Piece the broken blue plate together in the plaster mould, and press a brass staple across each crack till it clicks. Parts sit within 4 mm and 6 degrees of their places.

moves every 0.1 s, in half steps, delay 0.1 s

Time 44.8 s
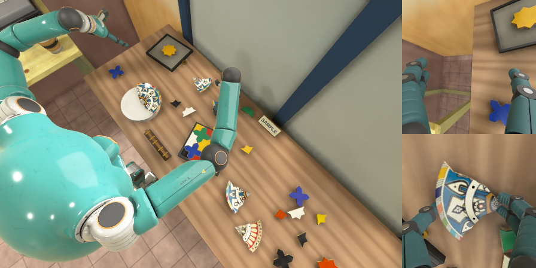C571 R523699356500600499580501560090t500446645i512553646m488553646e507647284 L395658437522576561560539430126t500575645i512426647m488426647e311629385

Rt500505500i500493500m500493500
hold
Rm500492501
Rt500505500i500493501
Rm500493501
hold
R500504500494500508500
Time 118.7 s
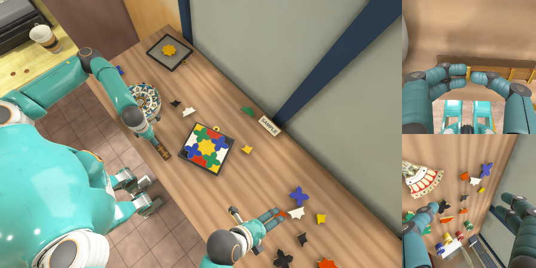C571 R546659232564576507557446562096t500441645i512558646m488551646e475601162 L439695318500600500566500425004t500511629i512490630m488489630e391637376

Lt500497501i500505500m500505500
Lt500501500i500500499m500500499
Lt500499499i500501499m500501499
Li500502498m500502498
Lt500498499m500502499
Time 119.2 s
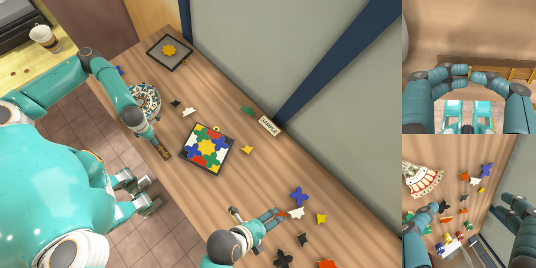C571 R546659232564576507557446562096t500441645i512558646m488551646e475601162 L439695318500600500566500425001t500510629i512492631m488492630e391637376

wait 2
L500496502
L500488502
L500476500
L500468502500502500500t500498499
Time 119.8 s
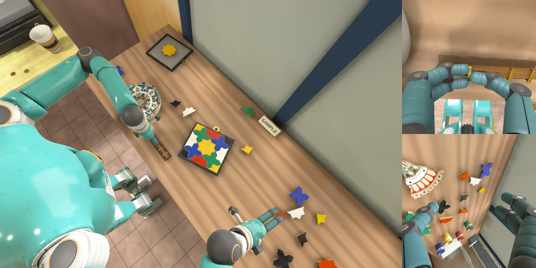C571 R546659232564576507557446562096t500441645i512558646m488551646e475601162 L439693318500600500566500425000t500510629i512493630m488492630e392636376

L499464512500510500500
L497464526500518500500
L494476538500528500500
L492492546500534500500
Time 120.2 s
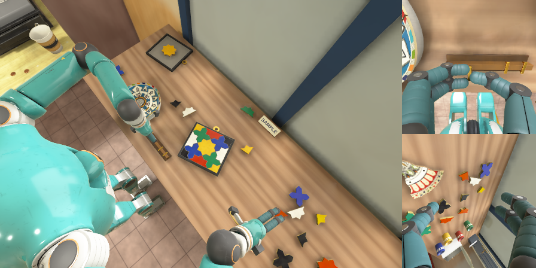C571 R546659232564576507557446562096t500441645i512558646m488551646e475601162 L438687321500600500560500420000t500510629i512492630m488492630e390632378

L492502548500536500500
L492502548500538500500
L492502548502538500500
L492502548502536500500
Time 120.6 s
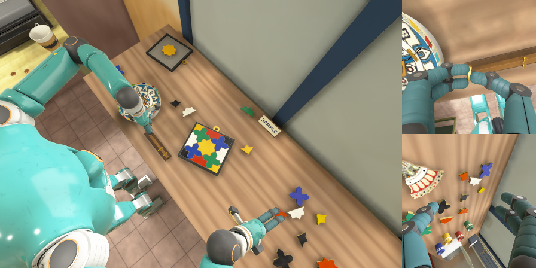C571 R546659232564576507557446562096t500441645i512558646m488551646e475601162 L437686331500600500536500407000t500510629i512492630m488492630e382630383

L494502548500536500500
L494502548500536500500
L492500546500538500500
L492500548500538500500
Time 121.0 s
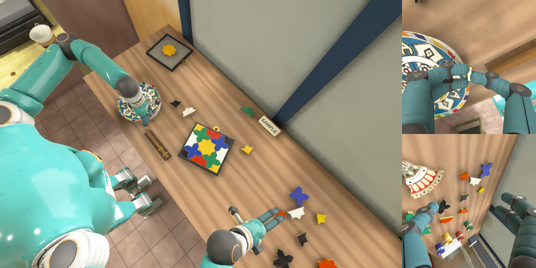C571 R546659232564576507557446562096t500441645i512558646m488551646e475601162 L435686342500600500509500400000t500510629i512492630m488492630e374629386

L492502548502536500500
L492502548502536500500
L492502548500538500500
L492502548500538500500
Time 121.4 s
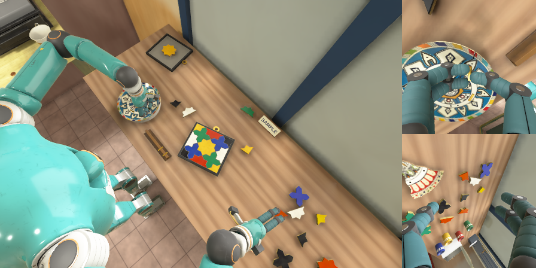C571 R546659232564576507557446562096t500441645i512558646m488551646e475601162 L433686354500600500477500403000t500510629i512492630m488492630e366628388

L492500548500538500500
L494500548500536500500
L494502546502536500500
L492502546502538500500
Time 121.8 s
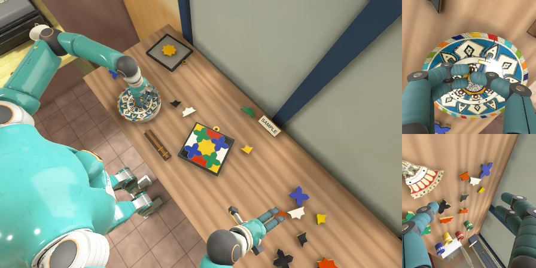C571 R546659232564576507557446562096t500441645i512558646m488551646e475601162 L431686363500600500454500411000t500510629i512492630m488492630e362627389

L492506546500538500500
L492514544500532500500
L495522528500522500500
L498524510
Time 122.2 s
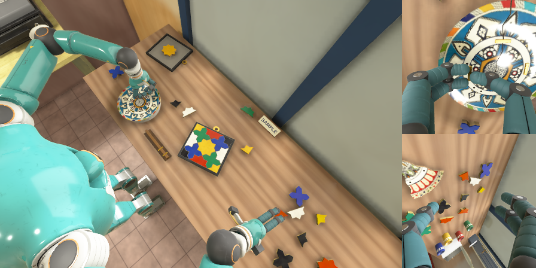C571 R546659232564576507557446562096t500441645i512558646m488551646e475601162 L430688374500600500430500428000t500510629i512492630m488492630e357628390

L500516502
hold
hold
hold
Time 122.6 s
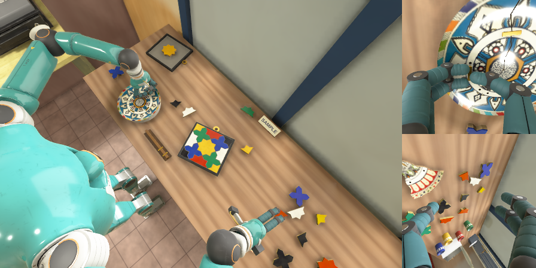C571 R546659232564576507557446562096t500441645i512558646m488551646e475601162 L430691375500600500429500430000t500510629i512492630m488492630e357629390

L502502498500494500500e502494500
L504504496500488500500
L502504496500490500500
L502504498
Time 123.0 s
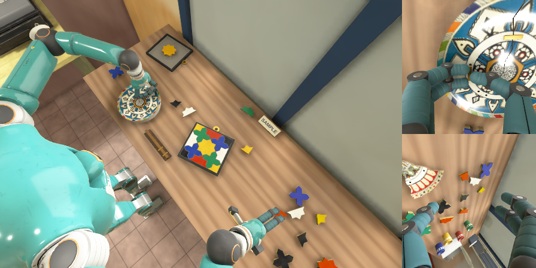C571 R546659232564576507557446562096t500441645i512558646m488551646e475601162 L430692374500600500433500426000t500510629i512492630m488492630e357628390

L500506500
L500506500
L500506500500502500500
L500506500500504500500
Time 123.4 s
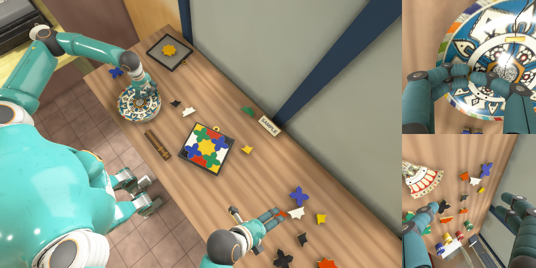C571 R546659232564576507557446562096t500441645i512558646m488551646e475601162 L430693374500600500433500426000t500510629i512492630m488492630e357629390

hold
hold
hold
L500498500i500501500m500501500
L500496500t500501500i500501500m500501500
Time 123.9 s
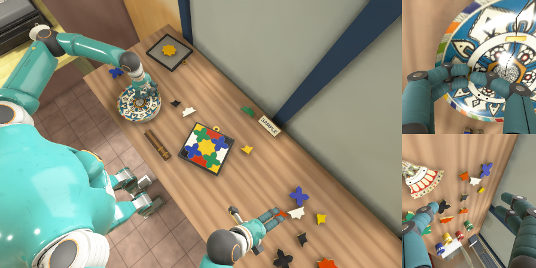C571 R546659232564576507557446562096t500441645i512558646m488551646e475601162 L430693374500600500432500427000t500510629i512492630m488492630e357629390

L500492500t500502500i500498500m500498500
L498490502t500503500i500497500m500497500
Li500496500m500496500
L500498500i500497500
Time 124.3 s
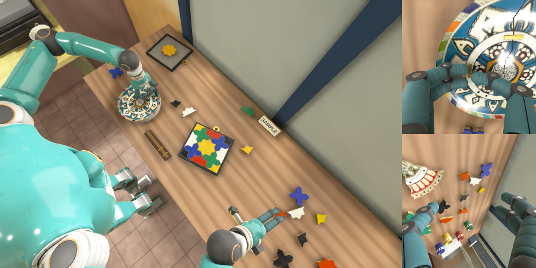C571 R546659232564576507557446562096t500441645i512558646m488551646e475601162 L430692374500600500432500427004t500512629i512491630m488491630e357628390

Li500498500
Lt500500501m500499501
Lt500496501i500504501m500503501
L500502500t500495501m500504501
Lt500495500i500505500m500505500
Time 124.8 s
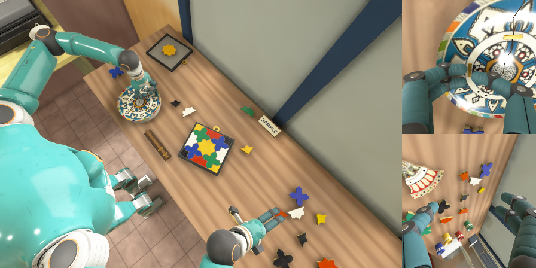C571 R546659232564576507557446562096t500441645i512558646m488551646e475601162 L430692374500600500432500427002t500510630i512491631m488490631e357628390

L500504500t500496500i500505500m500506500
L500506500t500500499i500502499m500501499
L498510500t500498498i500503498m500502498
L498514500t500497498i500503498m500502498
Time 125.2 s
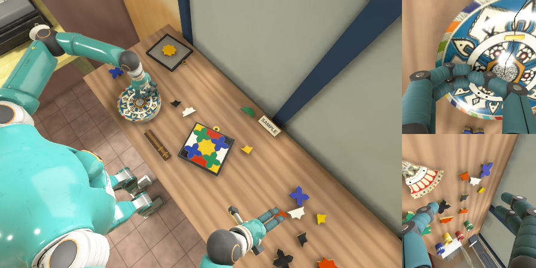C571 R546659232564576507557446562096t500441645i512558646m488551646e475601162 L430693374500600500432500427000t500507629i512495631m488494630e357629390

L496516500
L496522500
L494528500
L494532500
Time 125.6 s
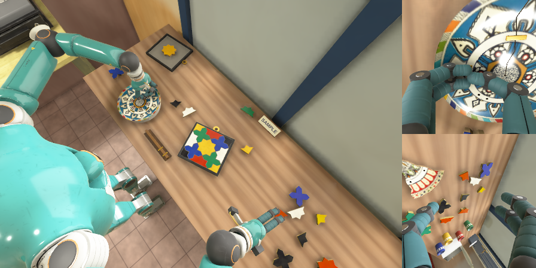C571 R546659232564576507557446562096t500441645i512558646m488551646e475601162 L430694374501600501432501427000t500506627i512496628m488495628e357629390

L494536500
L494536500
hold
hold
L496514500t500499502i500501502m500500502
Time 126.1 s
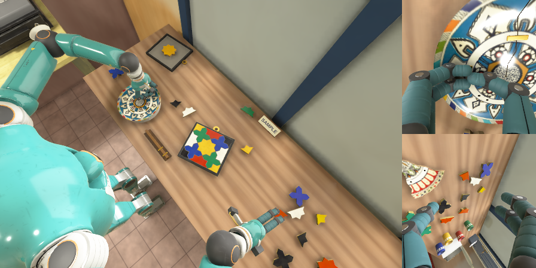C571 R546659232564576507557446562096t500441645i512558646m488551646e475601162 L430694374501600501432502427000t500507626i512496627m488495627e356630390

L500492500t500503503i500496503m500496503
L502478502t500508503i500492503m500492503
L502468498500498500500t500509502i500490502m500491502
L505464478500488500500
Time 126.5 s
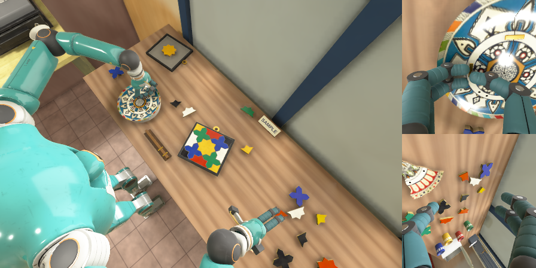C571 R546658232564576507557446562096t500441645i512558646m488551646e475601162 L430690374500600500433500426006t500513629i512489631m488489630e357628390

L512468460500476500500
L516482447500468500500
L517496441500464500500
L517504437500464500500
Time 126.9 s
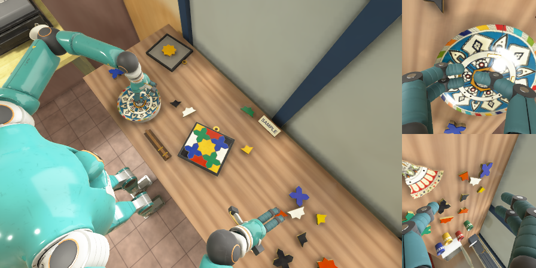C571 R546658232564576507557446562096t500441645i512558646m488551646e475601162 L432686365500600500448500415013t500515630i512485631m488486631e361627390

L519506437498462500500e540504490
L519504439498462500500
L519502439500462500500
L517504437500462500500
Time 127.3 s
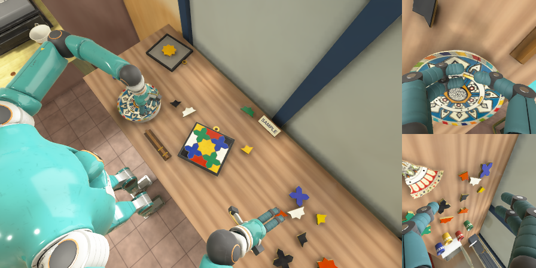C571 R546658232564576507557446562096t500441645i512558646m488551646e475601162 L437686351500600500474500403013t500515630i512485631m488486631e370628387

L517504439498462500500
L517504439498462500500
L517504437500462500500
L519504437500462500500
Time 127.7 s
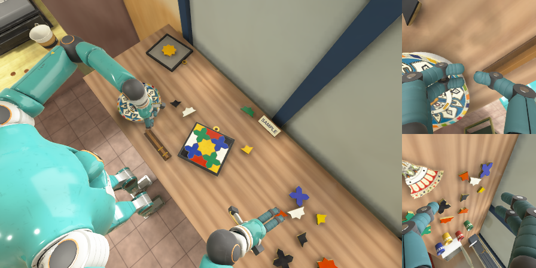C571 R546658232564576507557446562096t500441645i512558646m488551646e475601162 L441687336500600500506500400013t500515630i512485631m488486631e383631382

L519504439498462500500
L517504439498462500500
L517504439500462500500
L519504439500462500500
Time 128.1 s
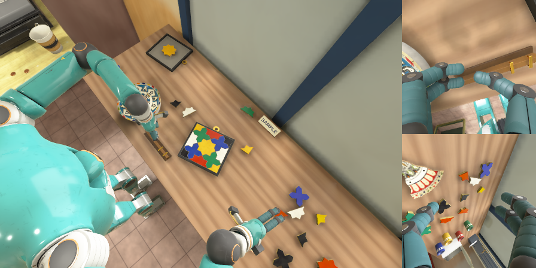C571 R546658232564576507557446562096t500441645i512558646m488551646e475601162 L444688323500600500531500405013t500515630i512485631m488486631e390633378

L519504439500462500500
L517504439500462500500
L517506441498464500500
L512520458498476500500
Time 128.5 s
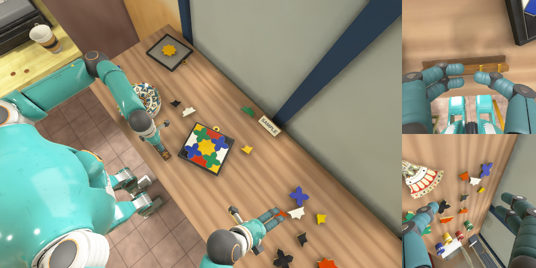C571 R546659232564576507557446562096t500441645i512558646m488551646e475601162 L448689310500600501557500418013t500515630i512485631m488486631e401635369

L505532480500488500500
L500530494
L500520498
L500512500
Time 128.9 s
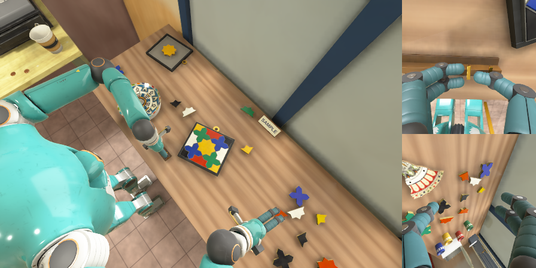C571 R546659232564576507557446562096t500441645i512558646m488551646e475601162 L450695306500600500564500423013t500515629i512485631m488486631e404639365

hold
hold
L498504502500498500500t500496501i500505499m500505499
L498504502500496502500t500495501m500505500
L498504502500496502500i500505500m500505500
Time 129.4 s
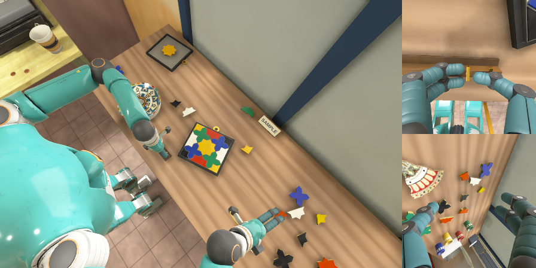C571 R546659232564576507557446562096t500441645i512558646m488551646e475601162 L450695305501600500565500424011t500514629i512486631m488487631e404639365

Lt500497501i500505500m500505500
Lt500497501i500505500m500505500
Lt500502501i500502500m500505500
L498502504t500501500i500501499m500501499
